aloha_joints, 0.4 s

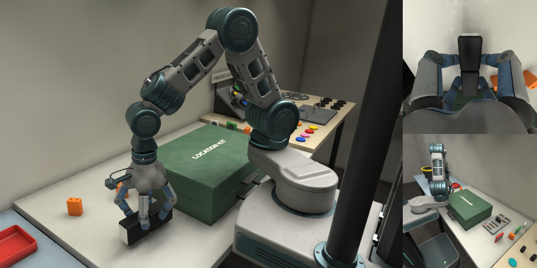R joints 30 -89 25 115 1 40 109, 389 219 65, 0 -1 -100, 64 -77 1, 59, tips 0 -38 157, 39 0 157, 0 39 157, -39 0 157. Torso joints 590. Base. Camera -92 680 563, 53 -76 -38, -81 -58 4
[0.524, -1.553, 0.441, 2.006, 0.011, 0.700, 1.899, 0.37, 0.000, -0.038, 0.157, 0.039, 0.000, 0.157, 0.000, 0.039, 0.157, -0.039, 0.000, 0.157, 0.590, 0.000, 0.000, 0.000]

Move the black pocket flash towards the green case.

[0.523, -1.550, 0.459, 2.008, 0.008, 0.679, 1.900, 0.28, 0.000, -0.023, 0.151, 0.016, 0.000, 0.149, 0.000, 0.014, 0.148, -0.015, 0.000, 0.148, 0.591, 0.000, 0.000, 0.000]
